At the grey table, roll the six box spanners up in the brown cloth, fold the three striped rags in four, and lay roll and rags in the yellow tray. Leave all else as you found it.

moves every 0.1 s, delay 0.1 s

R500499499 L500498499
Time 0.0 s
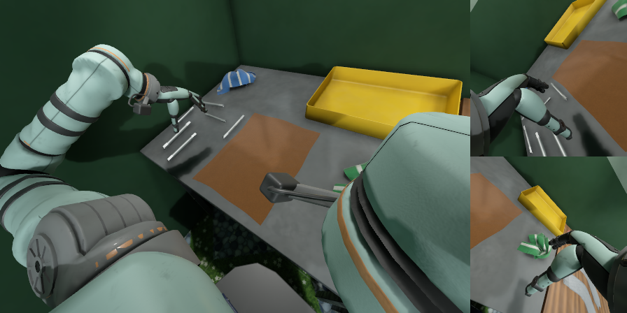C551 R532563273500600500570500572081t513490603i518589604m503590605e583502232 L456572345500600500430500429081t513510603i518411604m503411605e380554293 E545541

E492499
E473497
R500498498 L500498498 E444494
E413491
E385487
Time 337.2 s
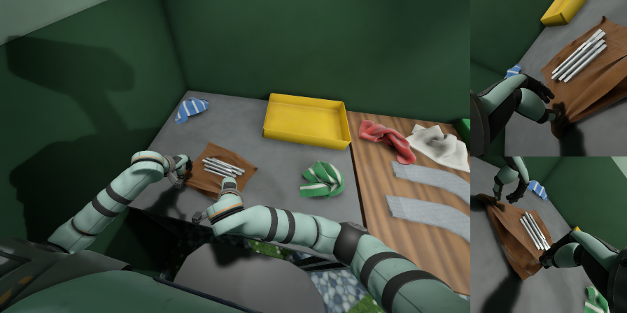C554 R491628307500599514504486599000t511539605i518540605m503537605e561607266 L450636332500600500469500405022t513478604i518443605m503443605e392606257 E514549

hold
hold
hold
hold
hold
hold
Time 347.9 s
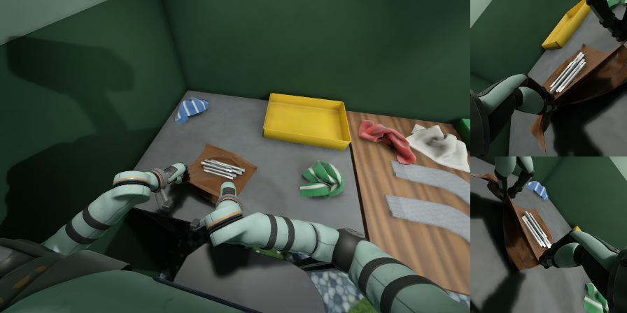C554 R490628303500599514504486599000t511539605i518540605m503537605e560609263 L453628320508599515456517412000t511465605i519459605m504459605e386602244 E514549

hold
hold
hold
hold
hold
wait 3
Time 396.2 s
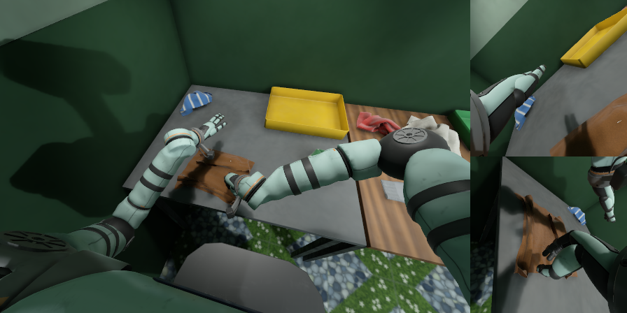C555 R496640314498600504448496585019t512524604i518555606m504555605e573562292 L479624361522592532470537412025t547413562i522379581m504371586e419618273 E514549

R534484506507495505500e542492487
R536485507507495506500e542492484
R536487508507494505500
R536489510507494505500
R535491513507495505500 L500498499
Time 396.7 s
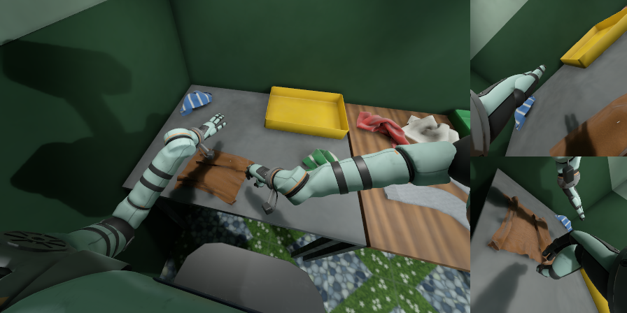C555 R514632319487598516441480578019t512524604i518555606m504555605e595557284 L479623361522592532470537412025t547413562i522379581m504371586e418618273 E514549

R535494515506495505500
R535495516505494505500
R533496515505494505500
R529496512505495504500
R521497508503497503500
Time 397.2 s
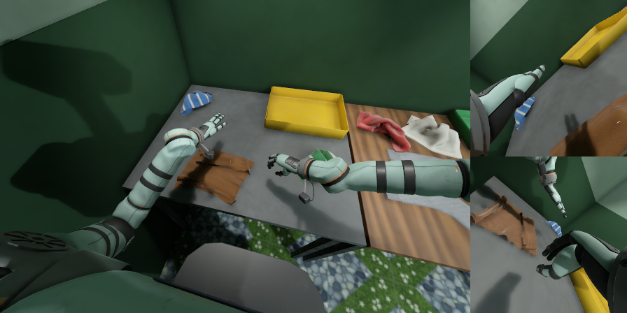C555 R533629327476594525435466568019t512524604i518555606m504555605e612557271 L479623361522592532470537412025t547413562i522379581m504371586e418618273 E514549

R513498505502498502500
R506498503
hold
hold
hold
L501502498
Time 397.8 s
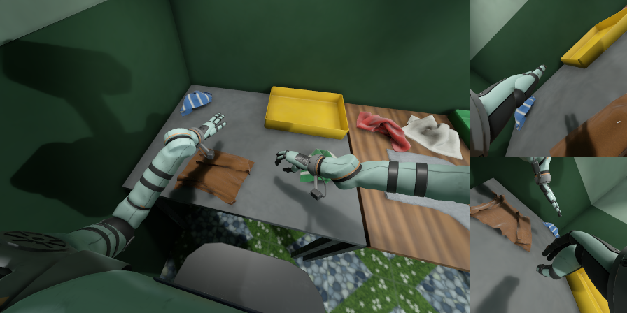C555 R538628330473593526434463565019t512524604i518555606m504555605e616559266 L479623361522592532470537412025t547413562i522379581m504371586e418618273 E514549

L502506498500500499500
L504512498501500498500
L505518498501499498500
L506523498501499498500
L507525498502499498500
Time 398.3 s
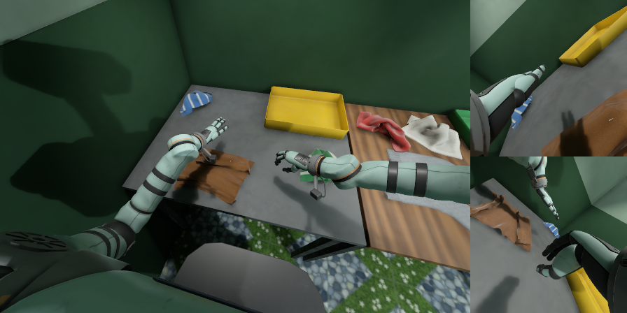C555 R538628330473593526434463565019t512524604i518555606m504555605e616559266 L481629360523592533471539412025t547413562i522379581m504371586e420619270 E514549

L507526498501499498500
L507525497501499497500
L507525497
L507525497501499498500
L507523498501499498500
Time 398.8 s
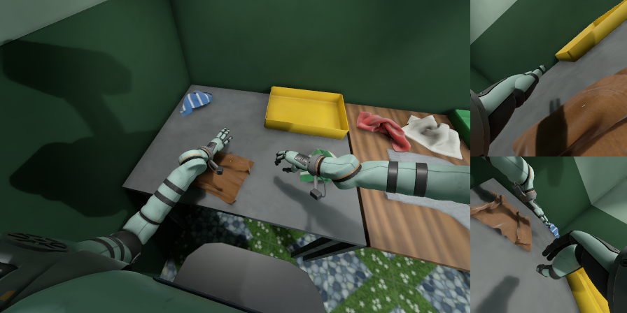C555 R538628330473593526434463565019t512524604i518555606m504555605e616559266 L485646360527590535475542413025t547413562i522379581m504371586e425623263 E514549

L506520498501500498500
L504514498501500498500
L502508499
L500504499
L500500499
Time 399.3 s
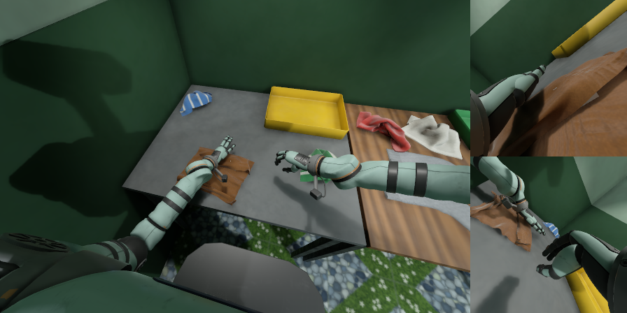C555 R538628330473593526434462565019t512524604i518555606m504555605e616559266 L488655359529588536477544413025t547413562i522379581m504371586e428624262 E514549

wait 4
L499498500
hold
hold
hold
L499500499
L499502499
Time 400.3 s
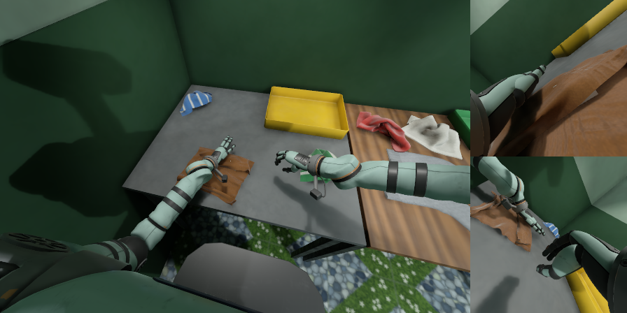C555 R538628330473593526434462565019t512524604i518555606m504555605e616559266 L488655359529588536477544413025t547413562i522379581m504371586e428624262 E514549

L499504499
L499505498
L500504498
L500504497
L499504495
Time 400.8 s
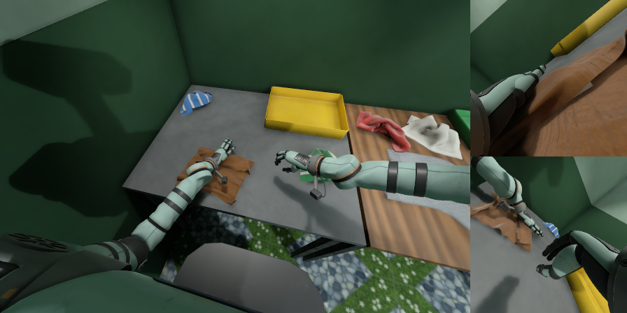C555 R538628330473593527434462565019t512524604i518555606m504555605e616559266 L487657359530588536477544413025t547413562i522379581m504371586e428624262 E514549

L498504493
L497504493
L497504492
L497503492
L497503491
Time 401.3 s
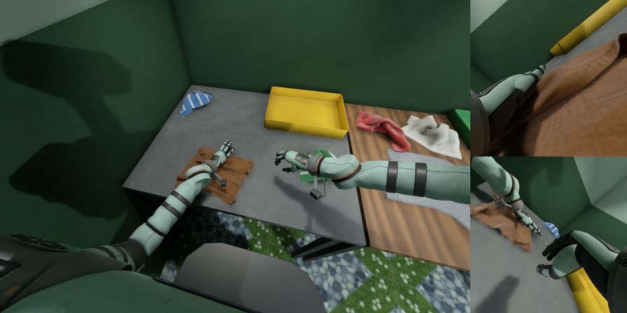C554 R538629330473593526434462565019t512524604i518555606m504555605e616559266 L487658356530589536477543413025t547413562i522379581m504371586e427624259 E514549

L497503491
L497503491t501501501
L497503491
L498503492
L498503493
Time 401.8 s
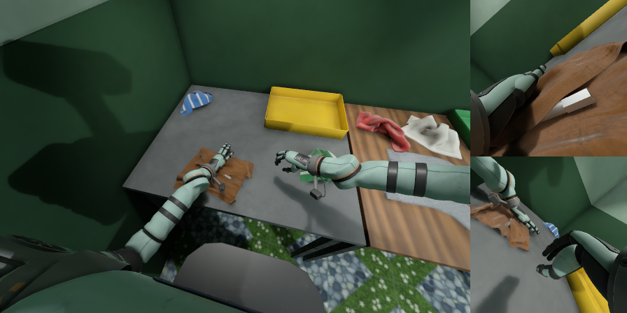C554 R538628330473593527434462565019t512524604i518555606m504555605e616559266 L485658352529589536477543413025t547413563i522379581m504371586e426625255 E514549

L498503494
hold
L499504498t499500500
hold
hold
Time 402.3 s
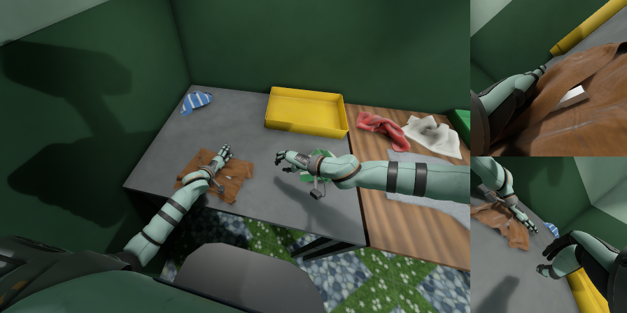C554 R538628330473593527434462565019t512524604i518555606m504555605e616559266 L485658350530589536477543413025t547413563i522379581m504371586e426625253 E514549

hold
Lt499500500
L500502499t501500500
L500500499e500500500
L500496499e499500501
L500490499500499501500e500500501
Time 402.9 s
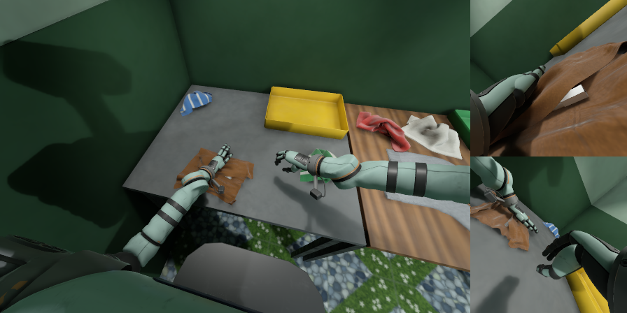C554 R538628330473593526434462565019t512524604i518555606m504555605e616559266 L485658350530589536477543413025t547413562i522379581m504371586e425625253 E514549

L501484498499499502500
L501479497498500503500
L502477497496500504500
L503475496493499506500
L503473494491498508500
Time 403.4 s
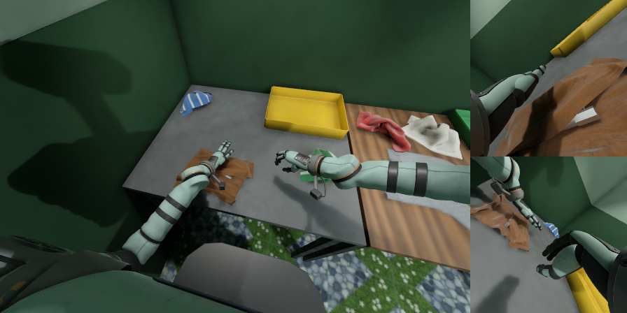C555 R538628330473593527434462565019t512524604i518555606m504555605e616559266 L486649349525591533476538411025t547413562i522379581m504371586e425625254 E514549

L503472493490498509500e513499517
L503473492489498509500e508496525
L503474492489499509500e509495528
R499499499 L501478494491499509500e510495525
L501484496494499506500e508496519
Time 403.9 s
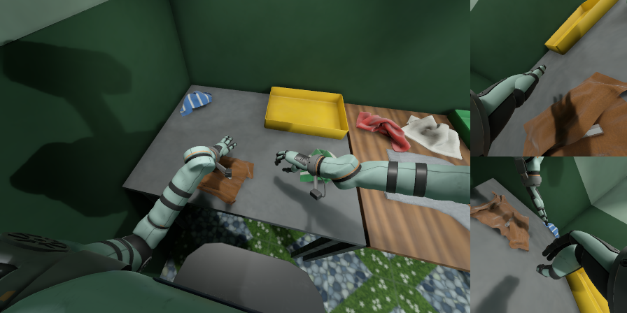C554 R538629330473593526434462565019t512524604i518555606m504555605e616559266 L487635345509598515474517405025t547413562i522379581m504371586e431624265 E514549

L501490497496499504500e505497512
L500495498
hold
hold
L499499499
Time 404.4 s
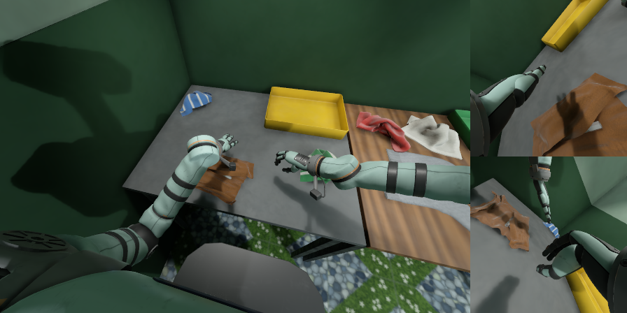C555 R538629330473593526434462565019t512524604i518555606m504555605e616559266 L487631343502600509475509404025t547413562i522379581m504371586e434623270 E514549

hold
hold
L499500499
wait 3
Lt505503501i500501501
Lt521522510i498504504m500503503
L500498499t523550524i497507506m499509505
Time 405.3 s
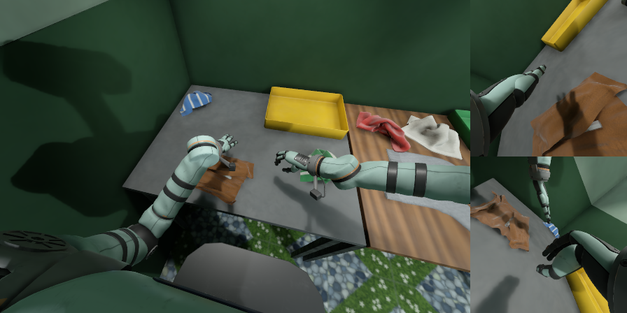C555 R538629330473593526434462565019t512524604i518555606m504555605e616559266 L487631343502600509475509404026t549414563i522380582m504371586e434623270 E514549

Lt503577532i496508506m499514505
Lt465589524m500512502
Lt446573508i498504503
Lt455546494m500503499
Lt475521491m500503500
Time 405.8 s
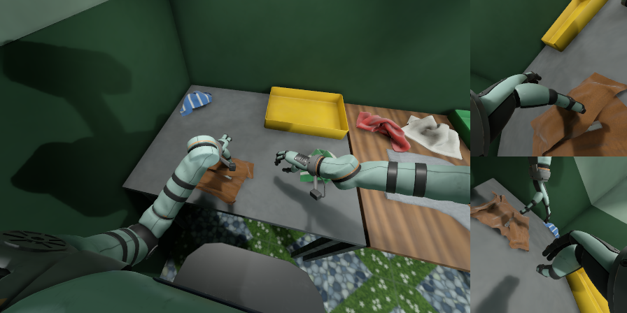C555 R538629330473593526434462565019t512524604i518555606m504555605e616559266 L487631343502600509475509404081t539509599i518389589m504387591e434623270 E514549

Lt490509494m500502500
Lt498504496
Lt498501498i500503502m500502502
L498503500499500500500t499496503i500506505m500506504
L497508501498500500500t499491507m500506504
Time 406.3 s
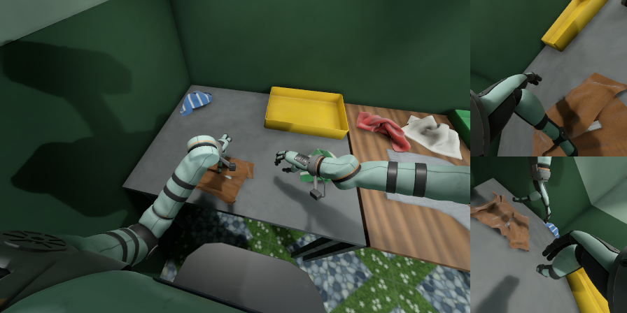C555 R538629330473593526434462565019t512524604i518555606m504555605e616559266 L487631343502600509475509404081t514531590i518390590m504389591e434623270 E514549

L496515502496500501500t500496503i500505504m500506504
L495521502495500502500t500498501i500506504m500505504
L495522502495500501500m500504504
L496520502496500501500t500499501
L497515501497500501500t500498502m500502501
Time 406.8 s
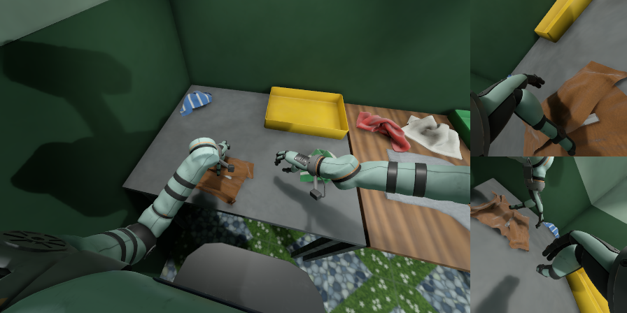C555 R538629330473593526434462565019t512524604i518555606m504555605e616559266 L485641345500600501475501403081t513525594i518399597m504398598e432622270 E514549

L498510500t500497502
L499506499t500499500i500501500m500501500
L500503499t500496502i500504502m500502501
Lt500499501i500499500m500499500
L500499499t500497502i500501501m500501501
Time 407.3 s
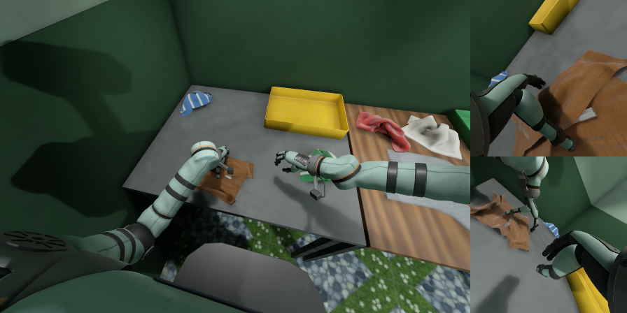C555 R538629330473593526434462565019t512524604i518555606m504555605e616559266 L484647345499600498475498403081t513522596i518402598m504400599e431622270 E514549

Lt500501500i500498499m500499500
hold
hold
hold
L499500500502500499500t500496502i500504503m500505503
L500501500503500499500t500490505i500510506m500511505
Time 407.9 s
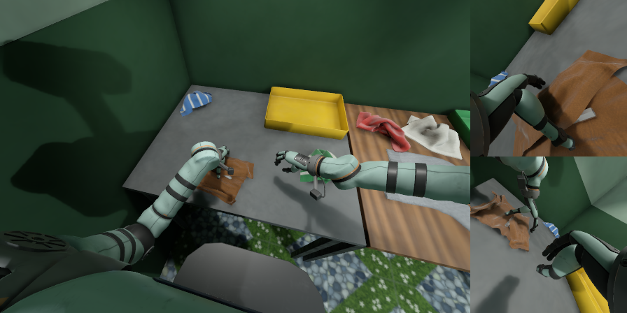C555 R538629330473593526434462565019t512524604i518555606m504555605e616559266 L484647345499600499475498403081t513521598i518401598m504400600e431622269 E514549

L500501500503500499500t500488506i500512507m500513505
Li500514505m500512503
L500499501501500500500i500513502m500510501
L500499502t500492502i500512501m500511501
L500499502t500490501m500513500
